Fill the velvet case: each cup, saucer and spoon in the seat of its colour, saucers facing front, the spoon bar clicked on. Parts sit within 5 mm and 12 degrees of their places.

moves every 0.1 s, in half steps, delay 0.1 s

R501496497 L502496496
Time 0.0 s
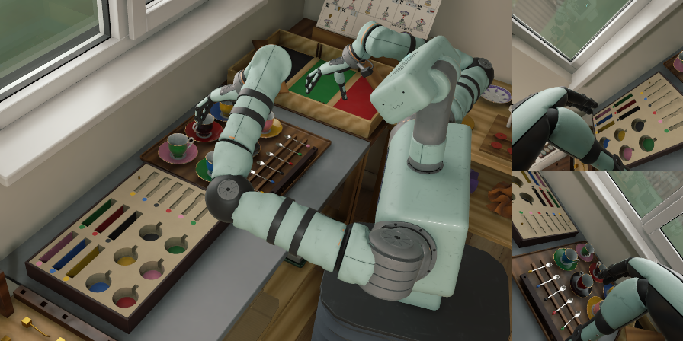C540 R563736619500600500404500526081t513490603i518589604m503590605e656712613 L496708540500600500597500474081t513510603i518411604m503411605e502699469

L500496496
L490494495502500503500
L474490488505500511500
L458486482506500517500
R502496496 L441478473508498524500e488506470
L425470467509498532500e485504457
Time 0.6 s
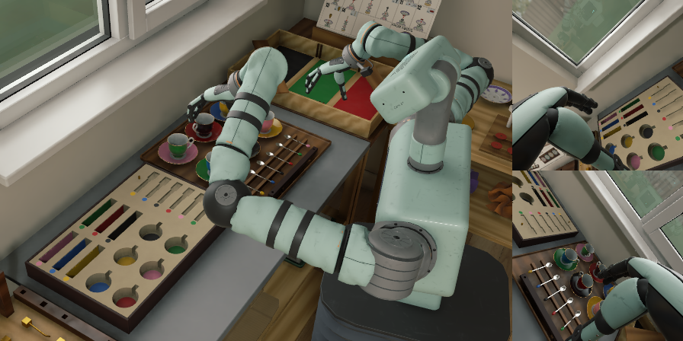C540 R563736619500600500404500526081t513490603i518589604m503590605e656711613 L490707538493600503596508474081t513510603i518411604m503410605e501701467

L416464461511500540500e484512449
L411456452512500545500e484516441
L407448443512500549500e485518431
L410440436512502556500e488520420
L419430431509506563500e492522415
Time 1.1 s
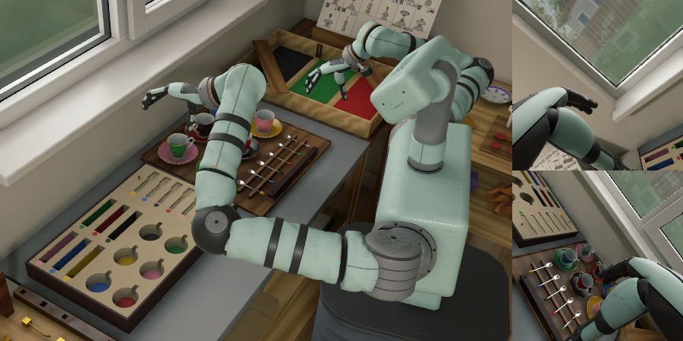C540 R563736619500600500404500526081t513490603i518589604m503590605e656712613 L465696527456589511586545477081t513510603i518411604m503410605e497703451

L433426427505510565500e498522407
L453426426500514568500e505520402
L476426428497518570500e513518397
L491430430499522567500e520520397
L495432425514526555500e529522399
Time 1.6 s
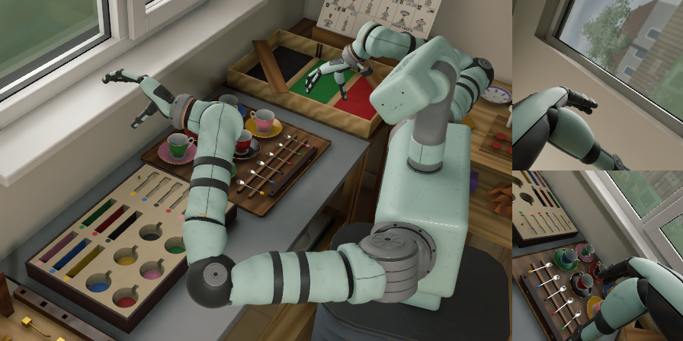C540 R563736619500600500404500526081t513490603i518589604m503590605e656712613 L448675508415548521541586470081t513510603i518411604m503410605e498708425

L496434415527532542500e536524404
L506440411526538533500e543522407
L520452412515540528500e547518414
L530466417504542526500e551514420
L540482425491540522500e554508428
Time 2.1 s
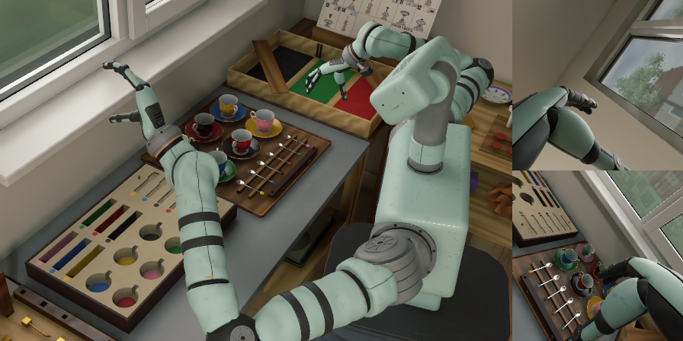C540 R563736619500600500404500526081t513490603i518589604m503590605e656712613 L450658488415508552497598480081t513510603i518411604m503410605e509712399

L544504435476536515500e556502434
L543524445465532505500
L537540450456526494500e550488452
L533550451452520488500e549484457
L527558452451512481500e546480464
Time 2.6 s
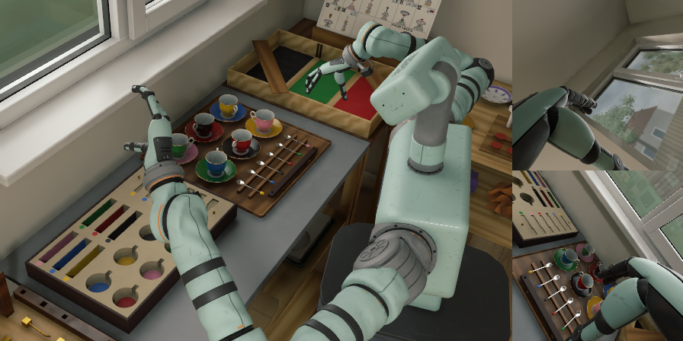C540 R563736619500600500404500526081t513490603i518589604m503590605e656712613 L461662472434517573480590461081t513510603i518411604m503410605e524711382

L521558451450504477500e540472473
L517556449453498475500e539474476
L514550451456494476500e530476481
L512540455462492477500e525476487
L509530459469492481500e522474491
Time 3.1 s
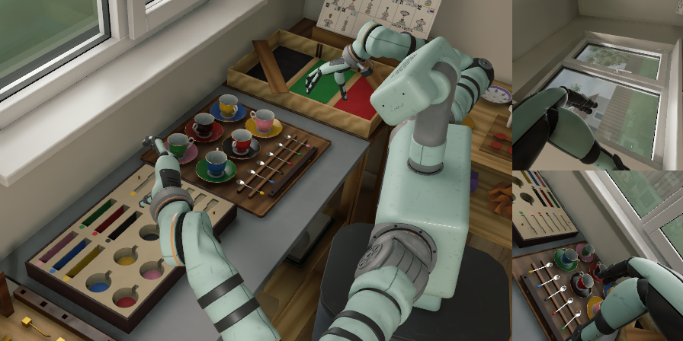C540 R563736619500600500404500526081t513490603i518589604m503590605e656712613 L467680458445560558495567426081t513510603i518411604m503410605e535705374

L508524467474492485500e517478494
L507516477482492490500e510488496
L505502485490496495500
L503500493
hold
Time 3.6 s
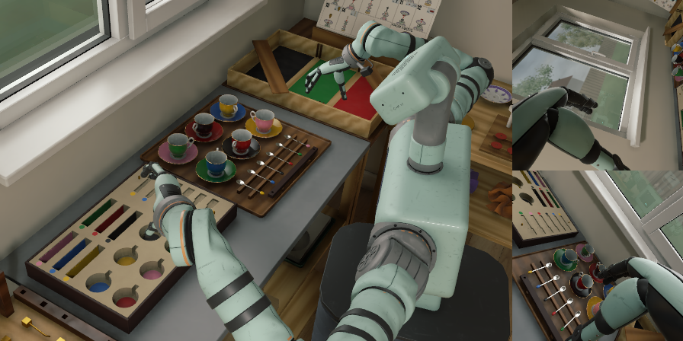C540 R563736619500600500404500526081t513490603i518589604m503590605e656711613 L469686450450577541508551414081t513510603i518411604m503410605e539701373

hold
hold
hold
L504496500
L506494498
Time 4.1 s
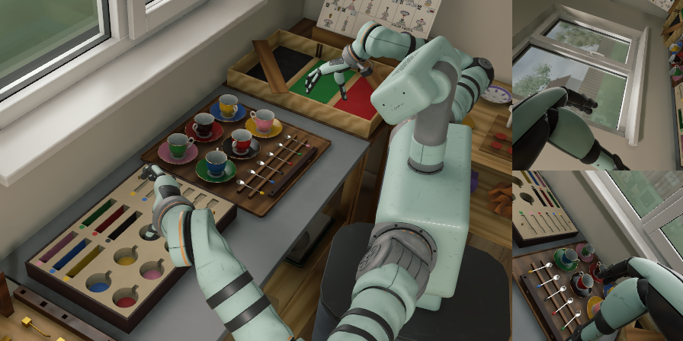C540 R563736619500600500404500526081t513490603i518589604m503590605e656711613 L469687450451577540508550414081t513510603i518411604m503410605e539701373

L506494498
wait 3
L502496499
Ri501500500m501500500
Ri502500500
Rm502500500
hold
hold
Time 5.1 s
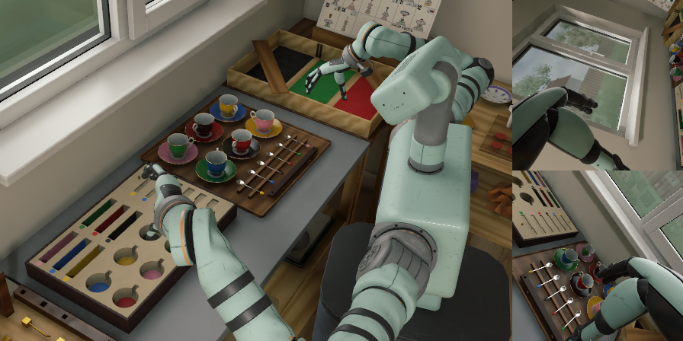C540 R563736619500600500404500526081t513490603i520589604m505590605e656711613 L469686449450577540508550414081t513510603i518411604m503410605e539700373

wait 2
R497494502500510500500e494504506
R494490506500522500500e483502511
R489486509500536500500e482484513
R482480513501548502500e470472519
R479478516501554502500e460464523
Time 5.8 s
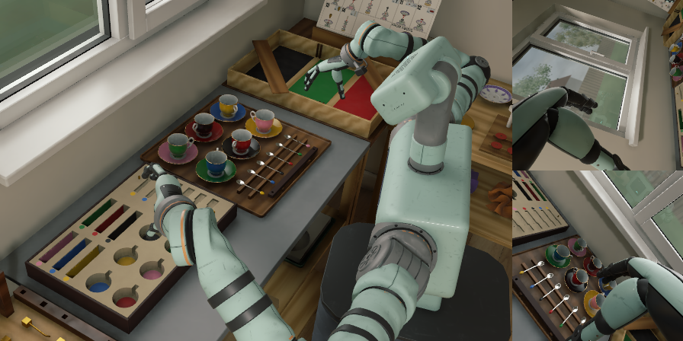C540 R561734620500600500409500542081t513490603i520589604m506590605e653710615 L469686450450577540508550414081t513510603i518411604m503410605e539701373

R479478516500558500500e454456524
R479476516500560500500e445456525
R479476516503560501500e441456523
R479476516503560501500e436450519
R479478516500560500500e433450514
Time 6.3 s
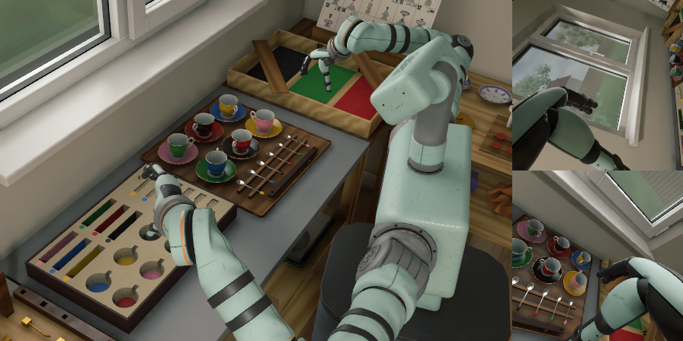C540 R555729625500600500444500583081t513490603i520589604m506590605e640699622 L469686450450577540508550414081t513510603i518411604m503410605e539700373

R481478514500556500500
R482480513501550502500
R488484510501538502500
R493490507500526500500
hold
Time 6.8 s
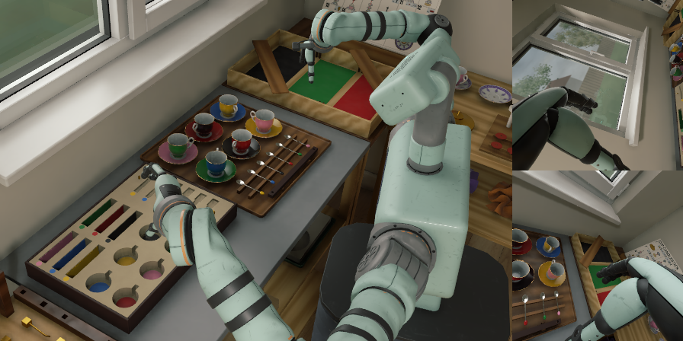C540 R549724629500600500489500599081t513490603i520589604m506590605e625688623 L469686449450577540508550414081t513510603i518411604m503410605e539700373

R503496501
hold
hold
hold
hold
R502496499500502500500
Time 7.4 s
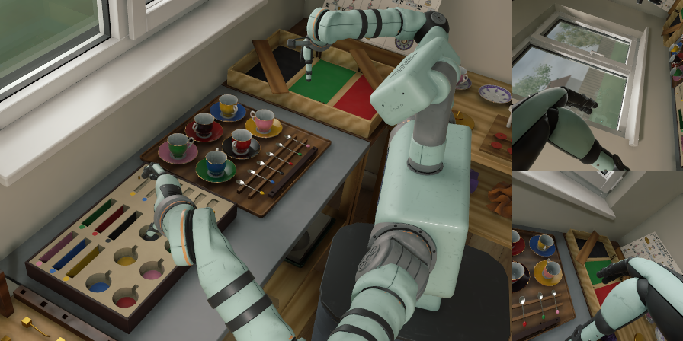C540 R549723629500600500495500600081t513490603i520589604m506590605e623687623 L469686449450577540508550414081t513510603i518411604m503410605e539700373

R503494498
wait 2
R503498501
hold
B502499505
B507498519
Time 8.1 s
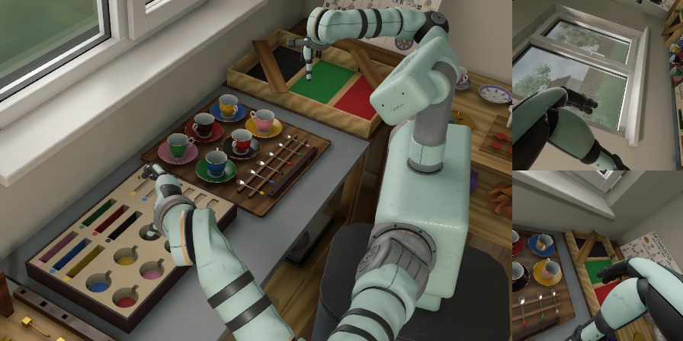C540 R549723629500600500495500600081t513490603i520589604m506590605e623686623 L469686449450577540508550414081t513510603i518411604m503410605e539700373

B513496535
B516495541
B515496536
B509497521
hold
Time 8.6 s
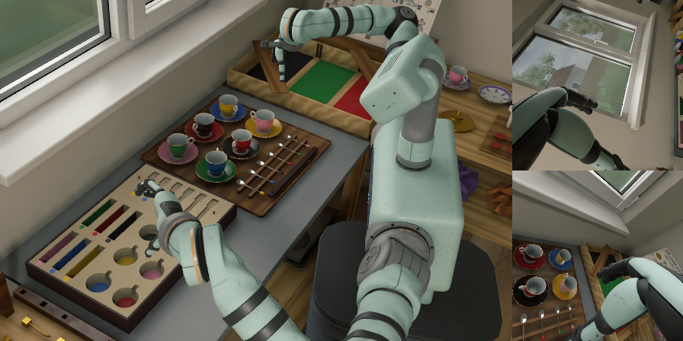C540 R527724626500600500484500599081t513490603i520589604m506590605e602686628 L469686438446577535518550415081t513510603i518411604m503410605e547701369

hold
hold
hold
hold
hold
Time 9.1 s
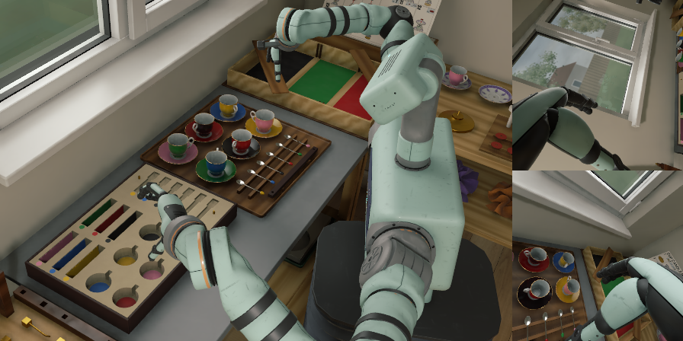C540 R527723625499600500483500599081t513490603i520589604m506590605e600686629 L470686437446577534518550416081t513510603i518411604m503410605e549700369

hold
hold
hold
hold
R500502500 L500504500e496510500
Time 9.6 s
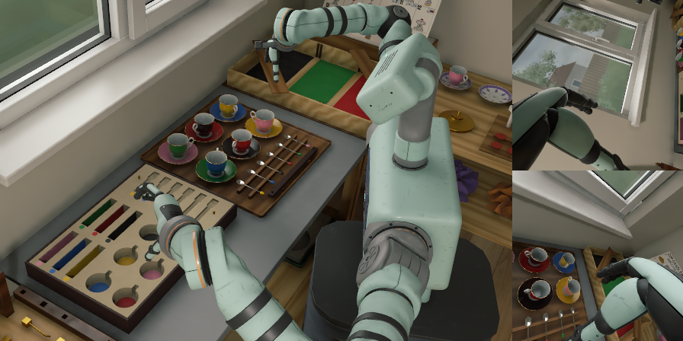C540 R526723625500600500483500599081t513490603i520589604m506590605e600687629 L469686437446577534518550416081t513510603i518411604m503410605e548700369

R498514501e494518502 L497514499e487530501
R498526501e493536504 L498524501e481546503
R500534500e492550505 L498534501e481556503
R500542500499500498500e492554505 L500544500499500498500e482562502
R502552499e492558505 L502552499e484570501
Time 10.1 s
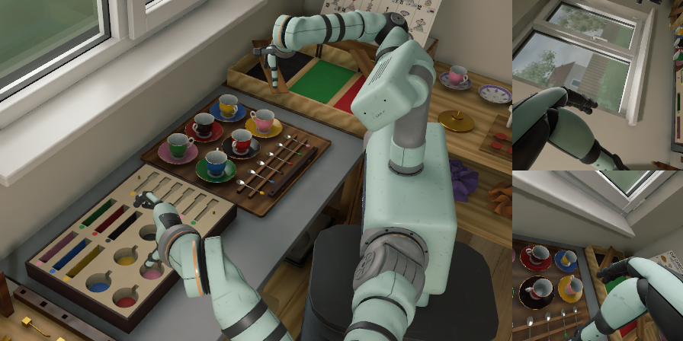C540 R525729625500600500483500599081t513490603i520589604m506590605e599693630 L468692437446577534518550415081t513510603i518411604m503410605e545710370

R502546499e493560507 L502546499e487564501
R502534499e493552504 L502536499e487550501
R503536501e493552504 L503536501e487552501
R503534501e490552504 L503534501e487550501
R502534499e492548503 L503534501e487548501
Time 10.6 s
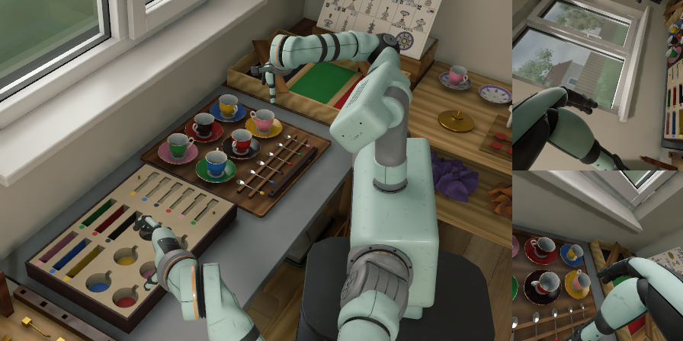C540 R525742625501600499483501599081t513490603i520589604m506590605e597709631 L468705437447578534519550415081t513510603i518411604m503410605e541727370

R502536499e492548503 L502536499e487550501
R502534499e492548503 L502534499e487548501
R502534499e492546503 L503534501e485550502
R503532501e494542502 L503532501e485546502
R503528501e493540500 L502528499e487542501
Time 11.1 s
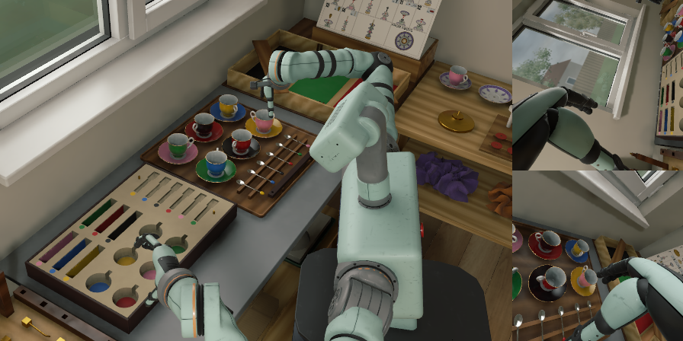C540 R525753625501600499483501599081t513490603i520589604m506590605e596723632 L468716437447578534519550415081t513510603i518411604m503410605e538740370

R503534501e493542500 L504534500e485550502
R502534499e494540499 L504534500e485550502
R502532499e494540499 L502532499e482548502
R504534500e496542498 L504534500e481552503
R504534500e500538496 L504532500e481552503
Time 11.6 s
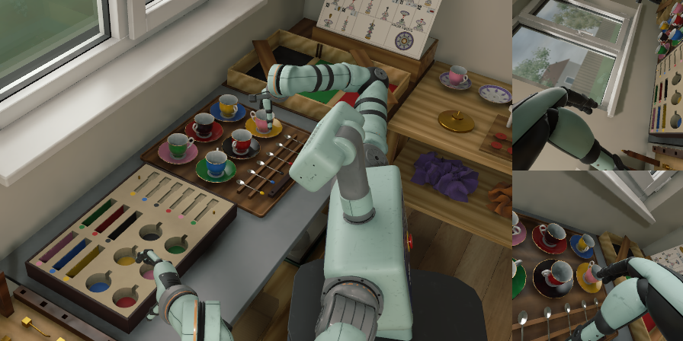C540 R525762625501600499483501599081t513490603i520589604m506590605e596735632 L468726437447578534519550415081t513510603i518411604m503410605e534754371

R504530500e501534494 L506528498e481548503
R504520500e502528492 L507518500501500502500e481542503
R506508498501500502500e505508490 L509506499e487526501
Re507492493 L508498497
hold
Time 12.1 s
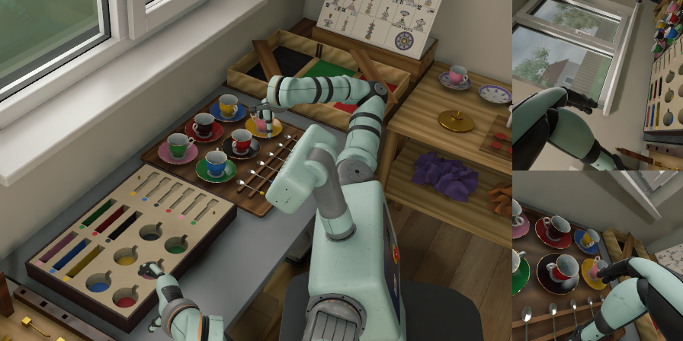C540 R525770625500600500483500599081t513490603i520589604m506590605e597743630 L469733437446577534519550416081t513510603i518411604m503410605e529766371

R504498500 L504500500
hold
hold
R497504518500494500500t500503501i500496501m500496500
R496508538500486500500t500505501i500495501m500498500
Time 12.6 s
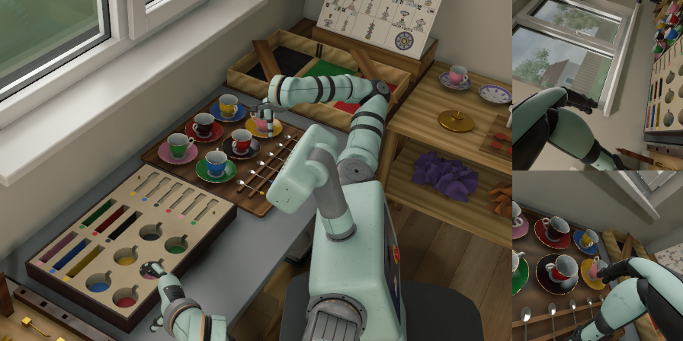C540 R526769625500600500483500599081t513490603i520589604m506590605e598742629 L469732437446577534519550416081t513510603i518411604m503410605e529765371

R495510545500472500500t500518504i500489503m500491501
R495510548500458500500t500502500i500499500m500497500
R494508546501448502500
R494508544501444502500
R495508541500444500500
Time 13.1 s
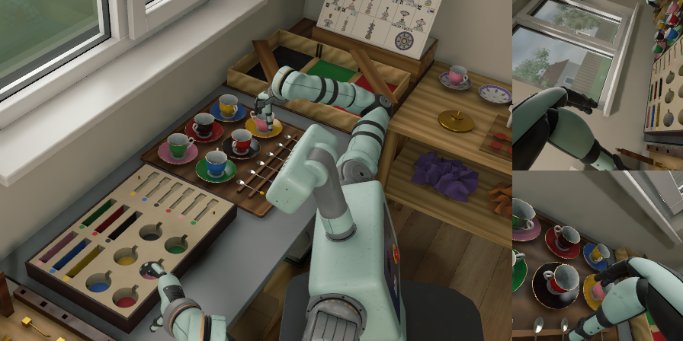C540 R524772637500600499454501589074t513496605i520583606m506583606e603757631 L469732437446577534519550416081t513510603i518411604m503410605e529766371

R495508541500444500500t500499500e489576505
R496508543501442502500
R496508543501442502500
R496508543501444502500
R498508542501444502500
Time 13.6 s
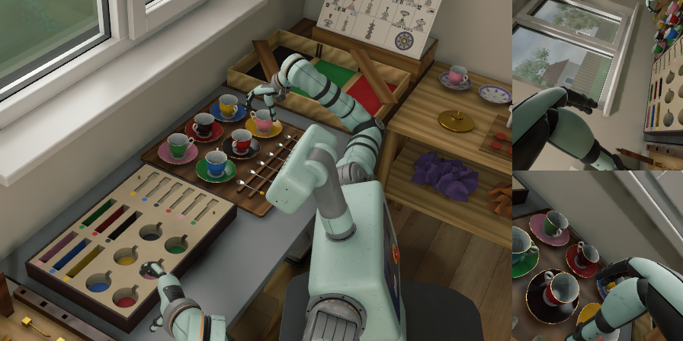C540 R522775649500600499414501552078t513494605i520585605m506584605e600775631 L469732437446577534519550415081t513510603i518411604m503410605e529766371

R498510542502444499500 L502498499
R499510540502444499500e463510509
R499510540503444501500e459506509
R499510540503444501500
R503510538500444500500
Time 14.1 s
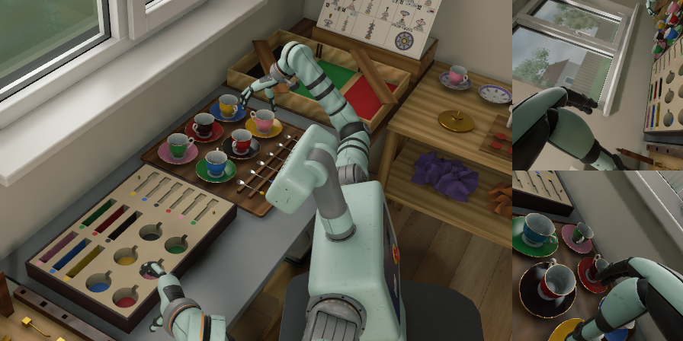C540 R520778661500600499400500500078t513494605i520585605m506584605e591780633 L469732437446577534519550415081t513510603i518411604m503410605e529765371

R506512539500444500500
R508514540503444501500
R512516537503444501500
R520520535502448499500
R526524533502456499500
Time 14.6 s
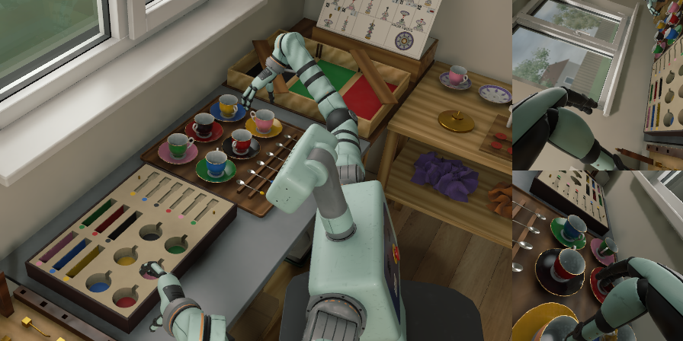C540 R521783672500600499415500448078t513494605i520585605m506584605e580770636 L469732437446577534519550415081t513510603i518411604m503410605e529765371

R525526529501472502500
R520522521503488501500
R513512509502496499500
R506502501
hold
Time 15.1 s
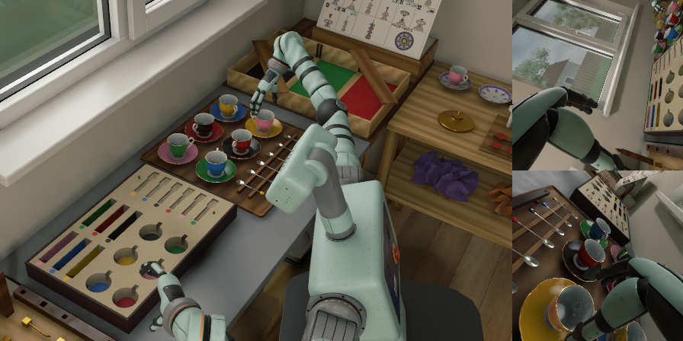C540 R526789679500600500429500429078t513494605i520585605m506584605e573765636 L469732437446577534519550415081t513510603i518411604m503410605e529765371

hold
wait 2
R502496496
hold
hold
R501510494
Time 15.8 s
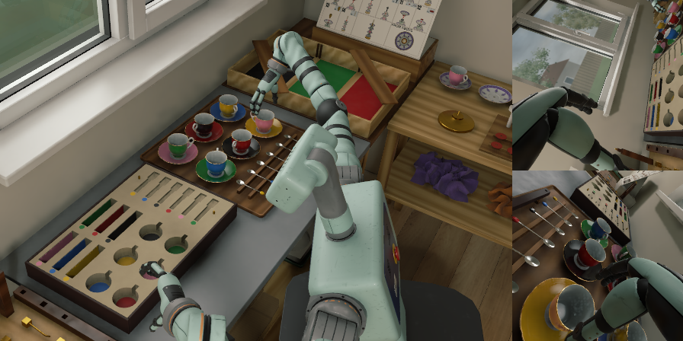C540 R526789679500600500429500429078t513494605i520585605m506584605e573765636 L469732437446577534519550415081t513510603i518411604m503410605e529765371

R499526491
R500534493e502540499
R501536494
R501532497
R502524496
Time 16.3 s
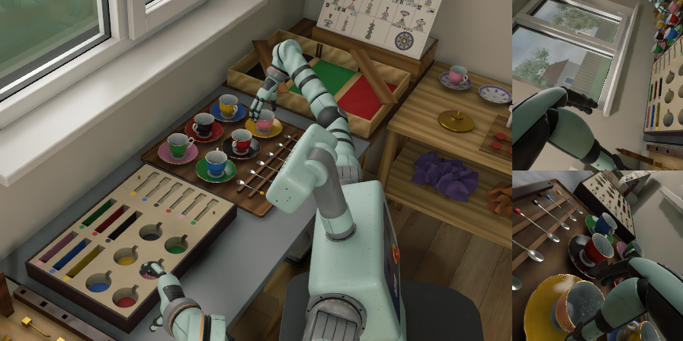C540 R526797678500600500429500429078t513494605i520585605m506584605e574772636 L469732437446577534519550415081t513510603i518411604m503410605e529765371

R502512496
hold
hold
Rt500502500i500497500m500497500
Rt500508500i500491500m500492500
Rt500511500i500488500m500488500
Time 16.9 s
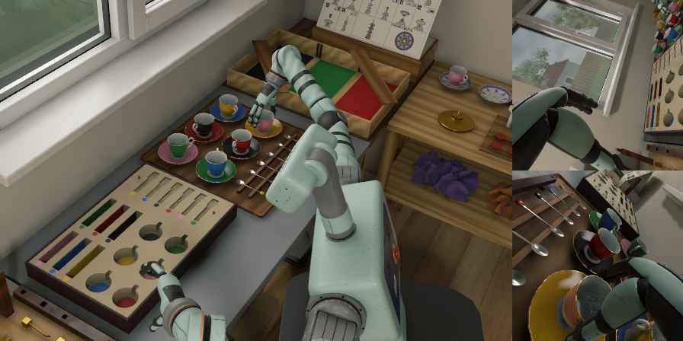C540 R526801678500600500429500429075t513495605i520583605m506583605e575775636 L469732437446577534519550415081t513510603i518411604m503410605e529765371

Rt500510500i500490500m500489500
Rt500503500i500495500m500495500
Rt500504500i500497500m500497500
Rt500504500
Rt500511500i500495500m500495499
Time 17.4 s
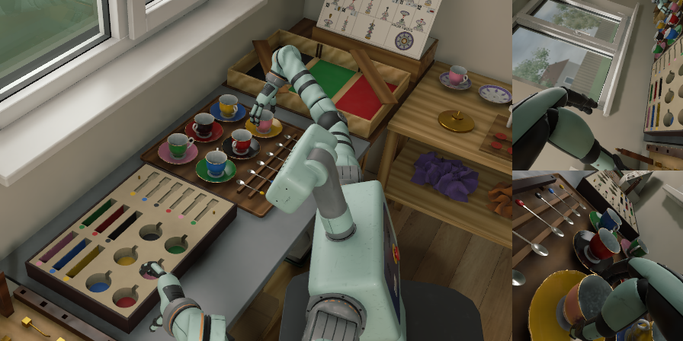C540 R526801678500600500429500429056t513504605i520572605m505572605e575775636 L469732437446577534519550415081t513510603i518411604m503410605e529765371

Rt500515499i500493500m500493499
hold
Rt501515499i499491500m500491499
hold
hold
R502480499t501515499
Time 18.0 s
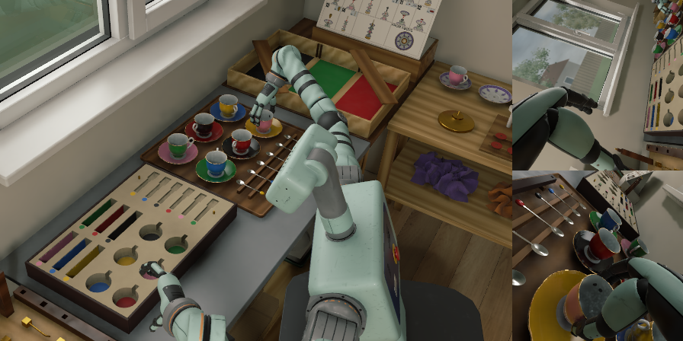C540 R526801678500600500429500429052t513506605i520571606m506571605e575775636 L469732437446577534519550415081t513510603i518411604m503410605e529765371

R501460497
R497444488
R488434477
R472436456
R457446432
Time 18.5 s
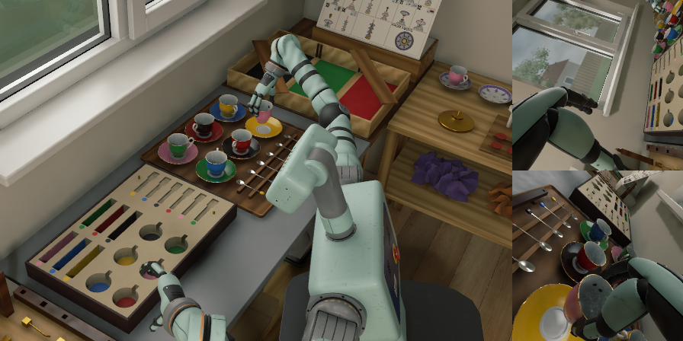C540 R523788674500600500429500429052t513506605i520571606m506571605e575768636 L469732437446577534519550415081t513510603i518411604m503410605e529765371

R445462416
R439474406e496522500
R435484401
R433490401
R435492401
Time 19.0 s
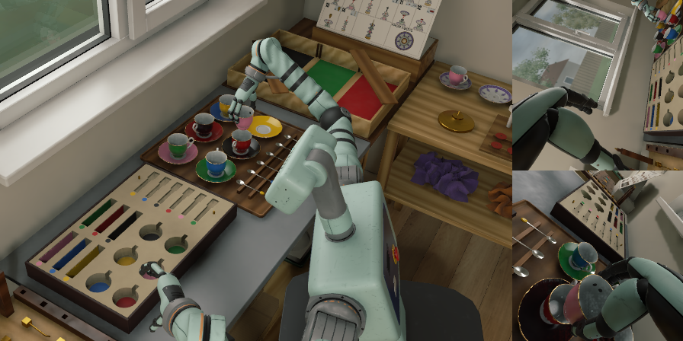C540 R507781650501600501429502429052t513506605i520571606m506571605e577771636 L469732437446577534519550415081t513510603i518411604m503410605e529766371

R435494401
R434494399e462500500
R434492399e455496500
R437492400
R439494399498506504500
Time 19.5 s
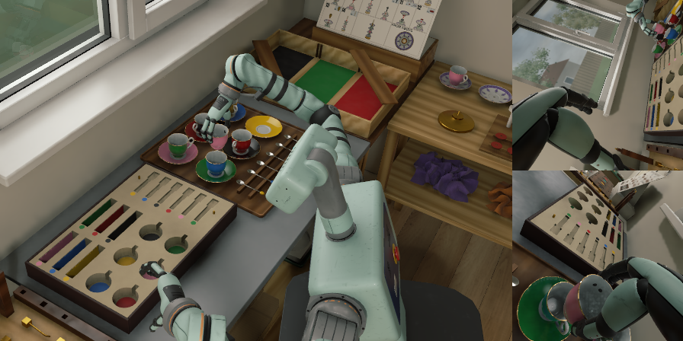C540 R489780623502600501429502429052t513506605i520571606m506571605e569769636 L469732437446577534519550415081t513510603i518411604m503410605e529765371

R444492396498520504500
R449492393498534504500e462478496
R456492396499546506500e461474494
R460492400499554506500e452478492
R466494401498556504500e433492488
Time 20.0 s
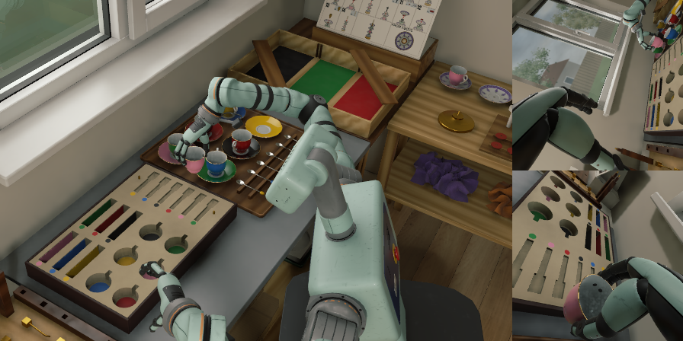C540 R475780595501600501412502453052t513506605i520571606m506571605e559761635 L469732437446577534519550415081t513510603i518411604m503410605e529765371

R468494400498556504500e412502480
R472492399499558506500e394502467
R476490397499558506500
R477490396500558504500
R479492395500556504500
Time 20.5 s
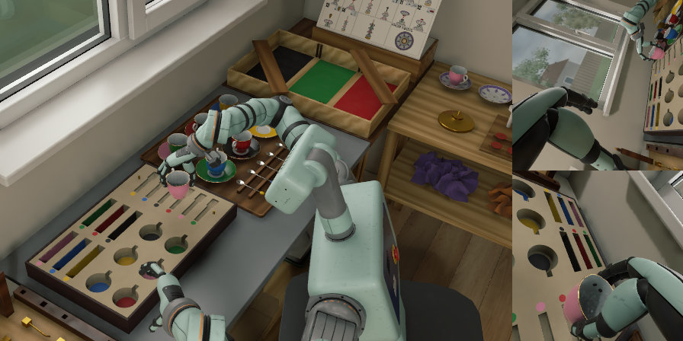C540 R467779567500600500400500506052t513506605i520571606m506571605e534759627 L469732437446577534519550415081t513510603i518411604m503410605e529765371

R480492397500556504500
R480492397499558503500
R481492399499556503500
R481494399502556503500e443406364
R481498399502556503500e464404348 Le498500501
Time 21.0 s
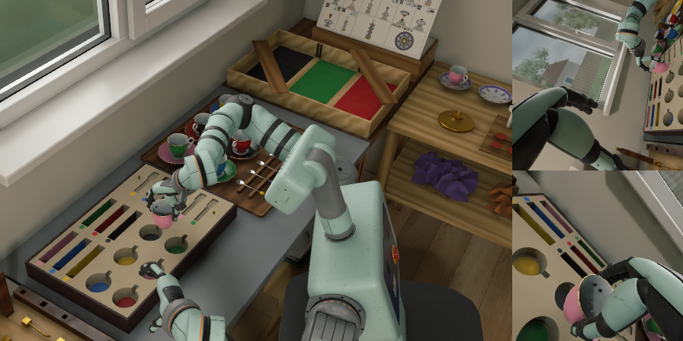C540 R461779539499600502417498556052t513506605i520571606m506571605e507741600 L469733437446577534519550415081t513510603i518411604m503410605e529765371

R480504397499552503500e480420340
R481518406499538503500e492450356
R485528424499522503500t502516499i499492499e498478383
R492534453497510502500e499496427
R497532481e497506464
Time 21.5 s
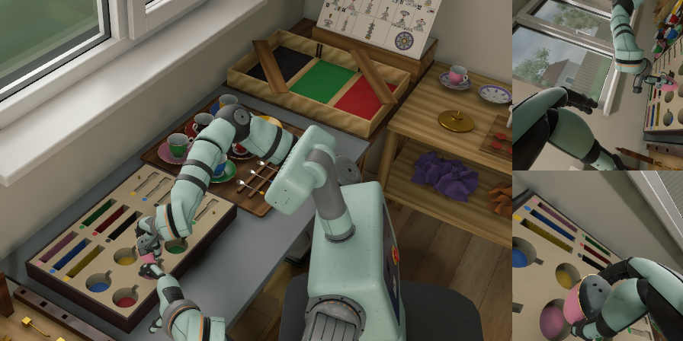C540 R456784514498600505443495582052t513506605i520571605m506571605e503722560 L469733436446577534519550416081t513510603i518411604m503410605e529765371

R500518496e495508489
R503504501
hold
hold
hold
R503496501
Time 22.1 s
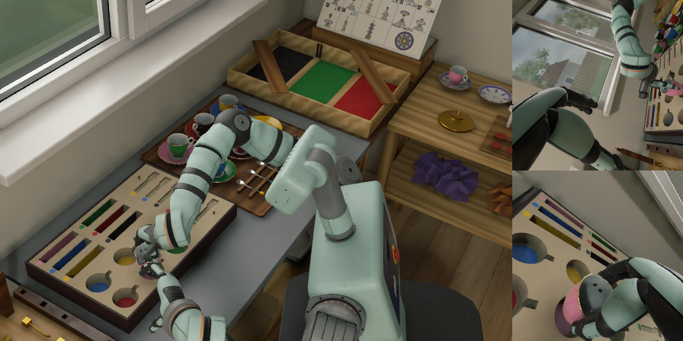C540 R456788513498600504443496582052t514506605i520571605m506571605e503722555 L469733437446577534519550416081t513510603i518411604m503410605e529765371

R504496502
R502496503
R502496503t500515499
hold
hold
R504508502
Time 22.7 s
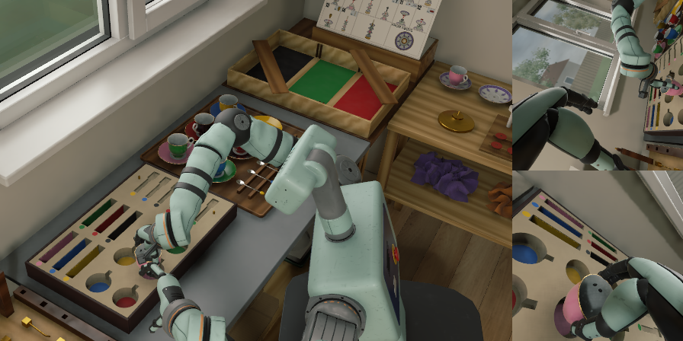C540 R456788513498600504443496582052t514506605i520571605m506571605e503722556 L469732437446577534519550416081t513510603i518411604m503410605e529765371

R507520503e497506492
R504526502498502501500e499504487
R503526501e496508490
R503524501
R504522502
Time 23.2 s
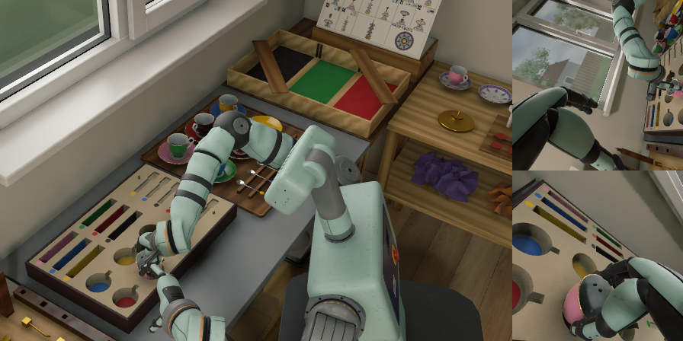C540 R456795513498600503444496583052t514506605i520571605m506571605e503722554 L469732437446577534519550416081t513510603i518411604m503410605e529765371

R504518502
R500516500
R499508498t502513500i500494500m500492499
R502502499t502511500i500495500m500494499
Rt502508500i500496500m500495499
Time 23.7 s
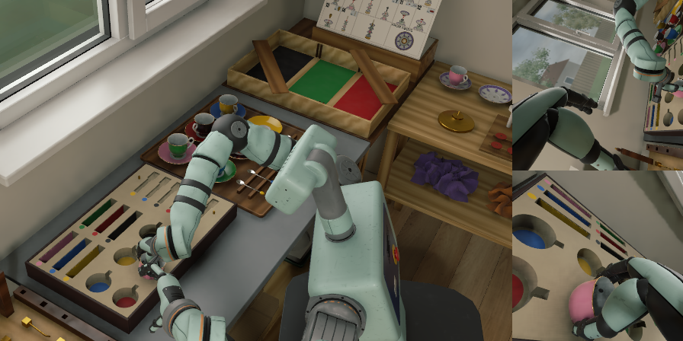C540 R456798514498600503444496583051t512507605i520570605m505571605e502724554 L469733437446577534519550416081t513510603i518411604m503410605e529765371

Rt502507500
Rt502508500m500494499
R502500499503500498500t502509500m500493499
R502500499504498495500t502510499i499495500
R502500499505498492500
R502500499504500491500
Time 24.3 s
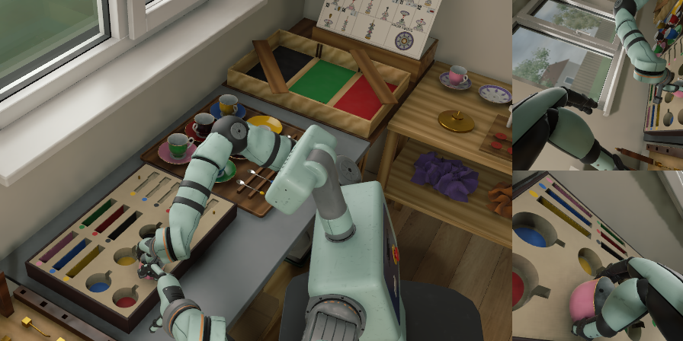C540 R456798513500600505443496582051t513507605i520570605m505571605e501725553 L469732437446577534519550416081t513510603i518411604m503410605e529765371

R502500499504500491500t501508500i500496500m501495500
R502498499505500492500t500505500i500497500m501496500
R502498499505500492500t500503500i500498500
R503500501505500492500t500502500m500497500
R503500501505500492500t501502500
